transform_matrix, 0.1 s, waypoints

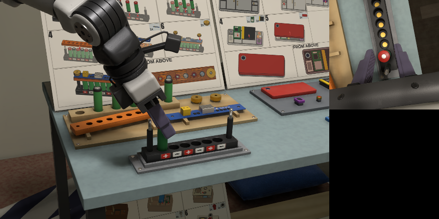R 693 -67 73, 47 -11 -88, -20 -98 1, 34. Base. Camera 297 -695 438, 49 77 -41, 85 -53 1
matrix: 0.861 -0.204 0.465 0.693 -0.174 -0.979 -0.107 -0.067 0.477 0.012 -0.879 0.073; gripper: 0.034
base: 0.000 0.000 0.000

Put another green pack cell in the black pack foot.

matrix: 0.862 -0.197 0.468 0.694 -0.168 -0.980 -0.102 -0.066 0.479 0.010 -0.878 0.109; gripper: 0.037
